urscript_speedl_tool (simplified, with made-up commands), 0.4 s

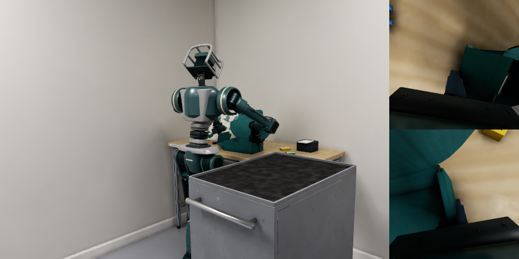R 476 511 2349, 23 94 26, 75 1 -67, 9. L 216 477 2564, 30 94 -14, 71 -32 -63, 0. Base. Camera 533, 0 14 99, 100 3 0

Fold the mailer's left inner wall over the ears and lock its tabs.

right: speedl(in_tool([0.000, 0.000, 0.000, 0.00, 0.00, 0.00]), a=5)
right: rq_move(255)
left: speedl(in_tool([0.009, 0.055, -0.024, -0.58, 0.36, -0.11]), a=5)
left: rq_move(253)
set_base([0.000, 0.000, 0.000])
